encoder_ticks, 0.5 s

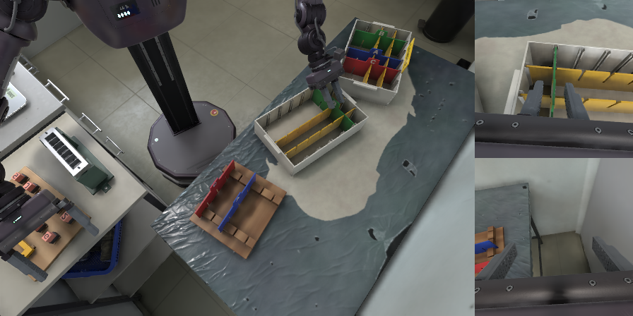R joints 20 53 7 103 -71 -24 -105, 600 -356 289, 75 23 -63, 28 -96 -1, 110. L joints 58 93 -104 111 8 -22 -89, 484 449 91, 77 8 -63, 10 -100 0, 30. Torso joints 722. Base. Camera 816 -54 825, -39 15 -91, 47 88 -5
2273,2648,2129,3225,1244,1772,850,110,2708,3106,864,3311,2134,1795,1030,30,722,0,0,2048

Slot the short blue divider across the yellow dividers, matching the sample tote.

2271,2648,2131,3226,1244,1772,851,110,2720,3150,889,3359,2095,1788,1034,30,722,0,0,2048
